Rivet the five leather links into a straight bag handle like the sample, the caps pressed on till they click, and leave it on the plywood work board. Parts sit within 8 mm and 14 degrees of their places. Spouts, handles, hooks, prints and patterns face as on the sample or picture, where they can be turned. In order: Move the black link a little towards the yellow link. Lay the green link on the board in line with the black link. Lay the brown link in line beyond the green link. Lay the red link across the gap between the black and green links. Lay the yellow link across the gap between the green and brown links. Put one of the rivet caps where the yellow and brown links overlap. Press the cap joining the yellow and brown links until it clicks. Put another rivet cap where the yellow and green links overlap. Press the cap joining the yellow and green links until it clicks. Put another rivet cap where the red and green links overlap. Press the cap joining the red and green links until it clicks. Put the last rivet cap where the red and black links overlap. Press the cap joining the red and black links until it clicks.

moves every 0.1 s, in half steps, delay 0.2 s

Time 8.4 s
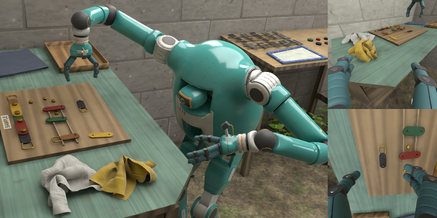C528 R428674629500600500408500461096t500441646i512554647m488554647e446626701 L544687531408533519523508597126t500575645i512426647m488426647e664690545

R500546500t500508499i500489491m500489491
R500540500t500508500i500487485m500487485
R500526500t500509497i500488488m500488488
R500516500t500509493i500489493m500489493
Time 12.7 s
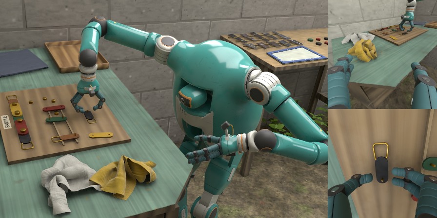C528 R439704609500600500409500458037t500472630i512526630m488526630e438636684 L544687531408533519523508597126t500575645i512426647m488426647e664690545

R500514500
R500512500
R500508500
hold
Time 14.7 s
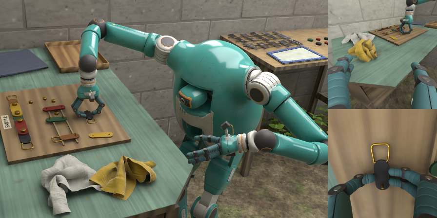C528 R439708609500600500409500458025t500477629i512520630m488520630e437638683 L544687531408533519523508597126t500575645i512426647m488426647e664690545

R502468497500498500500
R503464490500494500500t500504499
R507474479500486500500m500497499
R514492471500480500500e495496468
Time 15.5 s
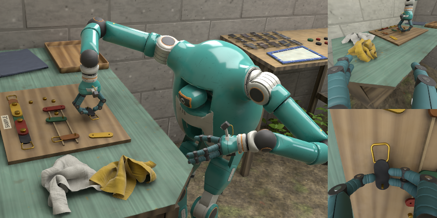C528 R441702604500600500415500447025t500478630i512520630m488520630e437636678 L544687531408533519523508597126t500575645i512426647m488426647e664690545

R500520500
R500512500
hold
hold
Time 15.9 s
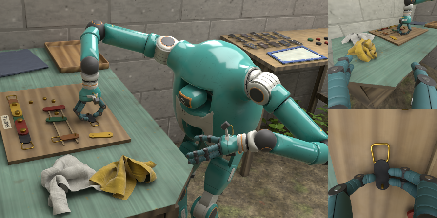C528 R442708603500600500416500446025t500478630i512520630m488520630e436638677 L544687531408533519523508597126t500575645i512426647m488426647e664690545

hold
R499502502
R501500503
hold
Rt500503499m500498500
Rt500501500i500499500m500499500
Rt500499500i500501500m500501500
Rt500497500i500502500m500502500
Rt500496500i500504500m500504500
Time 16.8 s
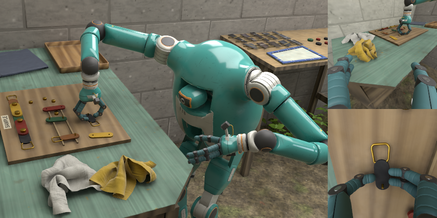C528 R442708603500600500416500446025t500478629i512520630m488520630e436638677 L544687531408533519523508597126t500575645i512426647m488426647e664690545

Rt500495500i500505500m500505500
Rt500497500i500504500m500504500
Ri500503500m500503500
hold
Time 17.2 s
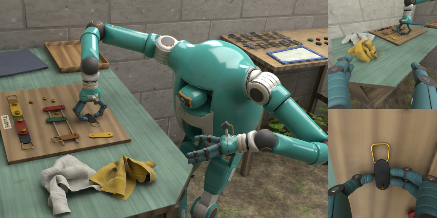C528 R442708603500600500416500446034t500473629i512524630m488524630e436638677 L544687531408533519523508597126t500575645i512426647m488426647e664690545

hold
R500498500
R500490500
R500478500500502500500
R497468498500508500500
R491462495500516500500
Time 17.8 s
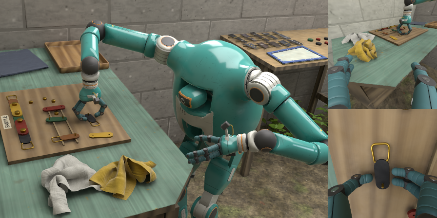C528 R442708603500600500416500446037t500472629i512526630m488526630e436638677 L544687531408533519523508597126t500575645i512426647m488426647e664690545

R477470492500538500500
R461482487500564500500
R452492484501580498500
R448498482501588498500
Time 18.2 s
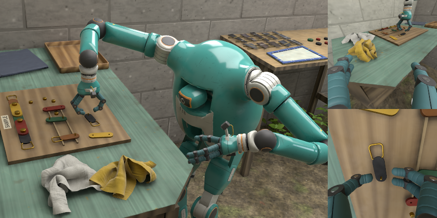C528 R439701602499600500409499459037t500472629i512526630m488526630e436636677 L544687531408533519523508597126t500575645i512426647m488426647e664690545

R446500481500592500500e498496478
R445500483502594501500
R444500482500592500500
R445502483500592500500
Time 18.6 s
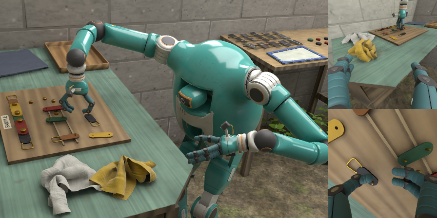C528 R429700598500600500402500522037t500472629i512526630m488526630e436636673 L544687531408533519523508597126t500575645i512426647m488426647e664690545

R447502484500590500500
R452502484502582501500
R463504488502562501500
R476506493499540502500
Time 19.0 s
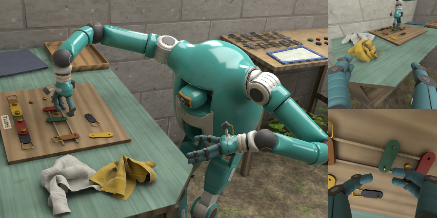C528 R417700595501600500439500579037t500472629i512526630m488526630e435638667 L544687531408533519523508597126t500575645i512426647m488426647e664690545

R489506496499520502500
hold
hold
hold
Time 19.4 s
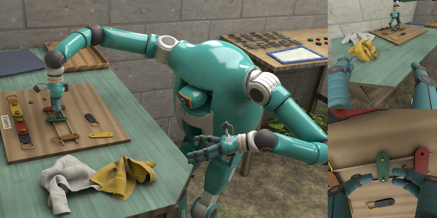C528 R411701593500600500468500595037t500472629i512526630m488526630e435639664 L544687531408533519523508597126t500575645i512426647m488426647e664690545

R500516504
R499530506
R500530504
R500518500
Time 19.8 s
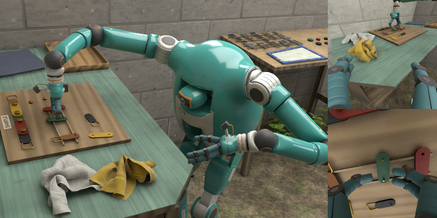C528 R411702593500600500468500595037t500472629i512526630m488526630e435639664 L544687531408533519523508597126t500575645i512426647m488426647e664690545

R500512500
hold
R500504500
Rt500506500i500496500m500496500
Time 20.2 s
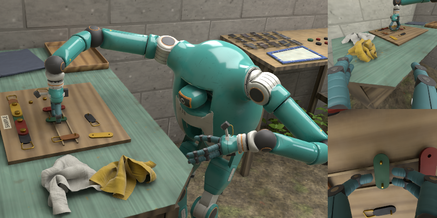C528 R411707594500600500468500595037t500472629i512526630m488526630e435641664 L544687531408533519523508597126t500575645i512426647m488426647e664690545

R500500500t500507500i500495500m500495500
hold
Ri500495500m500495500
Rt500498500i500499500m500499500
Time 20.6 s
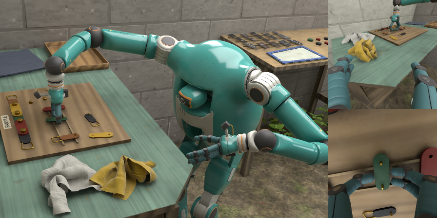C528 R411707594500600500468500595032t500475629i512525630m488525630e435641664 L544687531408533519523508597126t500575645i512426647m488426647e664690545

Rt500500498i500499499m500499499
Ri500499499m500499499
Rt500503498i500497499m500497499
hold
Rt500503500
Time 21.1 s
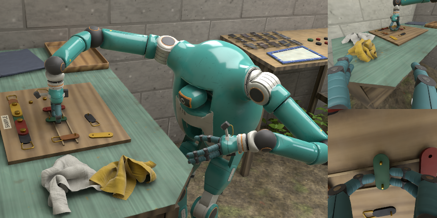C528 R411707594500600500468500595028t500477629i512522630m488522630e435641664 L544687531408533519523508597126t500575645i512426647m488426647e664690545

hold
hold
hold
R500500500
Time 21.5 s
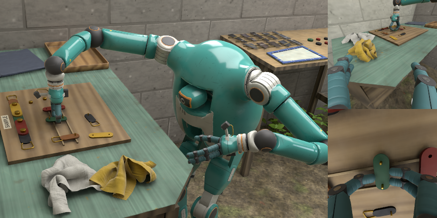C528 R411707593500600500468500595026t500478629i512521630m488521630e435641664 L544687531408533519523508597126t500575645i512426647m488426647e664690545

hold
R500498500
R500488500
R501476503500498500500
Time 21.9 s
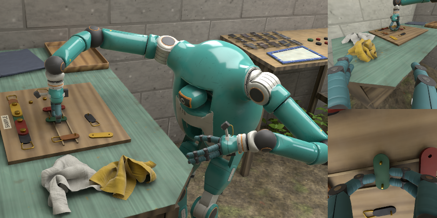C528 R411707593500600500468500595026t500478629i512521630m488521630e435641664 L544687531408533519523508597126t500575645i512426647m488426647e664690545

R506468510500486500500
R512466520500468500500t500504498i500497499m500497499
R518476533500444500500e503482539
R522490547500424500500e505482551
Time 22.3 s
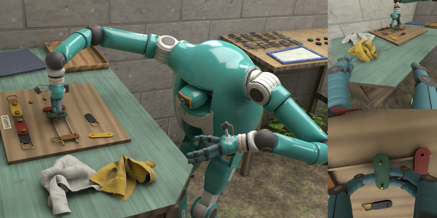C528 R412702595500600500461500592026t500478629i512521630m488521630e435639666 L544687531408533519523508597126t500575645i512426647m488426647e664690545

R525500553500414500500
R527500554500412500500
R529502555500410500500
R529500555500410500500
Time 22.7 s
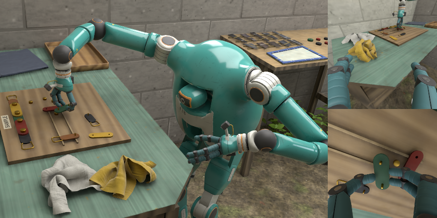C528 R417699605500600500418500557026t500478629i512521630m488521630e436636676 L544687531408533519523508597126t500575645i512426647m488426647e664690545

R527500554500410500500
R527500554500410500500
R526506551500416500500
R523512545500426500500
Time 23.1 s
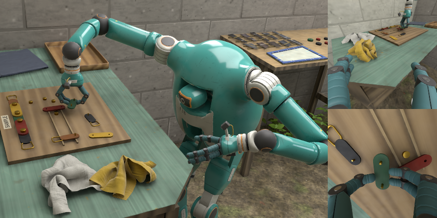C528 R422700617499600500400499493026t500478629i512521630m488521630e439634688 L544687531408533519523508597126t500575645i512426647m488426647e664690545

R515524531501448498500
R508534518501470498500
R503536506
R499528502500496500500
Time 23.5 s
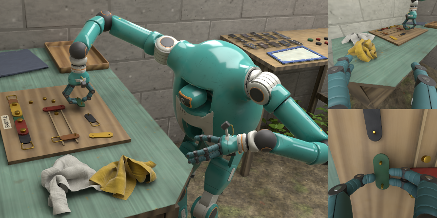C528 R427703625500600500414500449026t500478629i512521630m488521630e443632698 L544687531408533519523508597126t500575645i512426647m488426647e664690545

R500518500
R500510500
hold
R500504500
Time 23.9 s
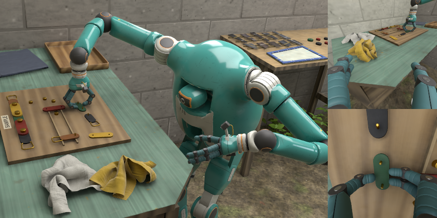C528 R427708626500600500416500445025t500478629i512521630m488521630e442634698 L544687531408533519523508597126t500575645i512426647m488426647e664690545

hold
hold
R497502505500502500500
R497500510
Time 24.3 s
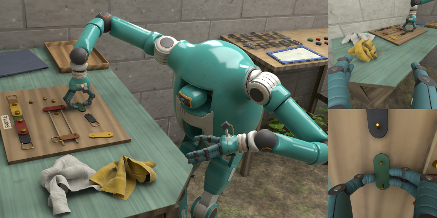C528 R427709626500600500416500445026t500478629i512521630m488521630e442634698 L544687531408533519523508597126t500575645i512426647m488426647e664690545

R497500510
Rt500502499
Rt500501500i500499500m500499500
Rt500499500i500501500m500501500
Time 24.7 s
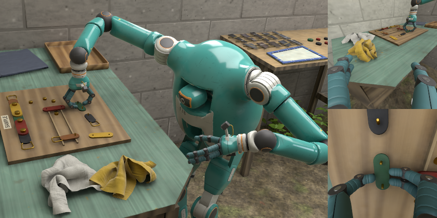C528 R426709627500600500416500446026t500478629i512521630m488521630e443633699 L544687531408533519523508597126t500575645i512426647m488426647e664690545

Rt500498500i500502500m500502500
Rt500496500i500504500m500504500
Rt500496500i500504500m500504500
Ri500504500
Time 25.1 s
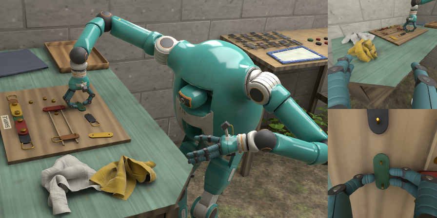C528 R426709628500600500416500446028t500477629i512522630m488522630e443633699 L544687531408533519523508597126t500575645i512426647m488426647e664690545

Ri500502500m500502500
Rt500499501
hold
R500498500
R500490500
R501478498
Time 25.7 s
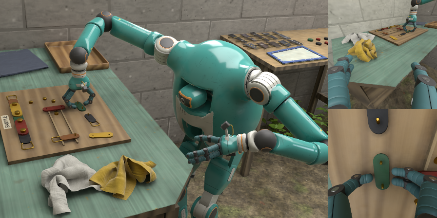C528 R426709628500600500416500446036t500473629i512526631m488526630e443633699 L544687531408533519523508597126t500575645i512426647m488426647e664690545

R501468494500504500500
R502462485500512500500
R501464462500530500500e488498468
R502472435500548500500e479502444
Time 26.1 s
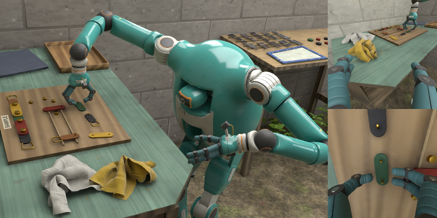C528 R426703627500600500414500448036t500473630i512526631m488526630e443632699 L544687531408533519523508597126t500575645i512426647m488426647e664690545

R502486416501560498500
R502496407501568498500
R503500401500572500500
R503500401500572500500
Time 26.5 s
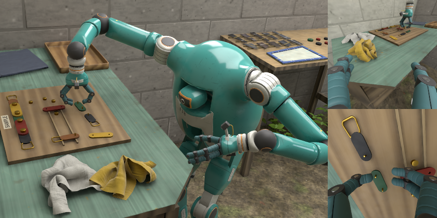C528 R427698612500600500401500483036t500473630i512526631m488526630e439633688 L544687531408533519523508597126t500575645i512426647m488426647e664690545

R503500401500572500500
R502500402500572500500
R504500403500574500500
R504500403502572501500e513502404
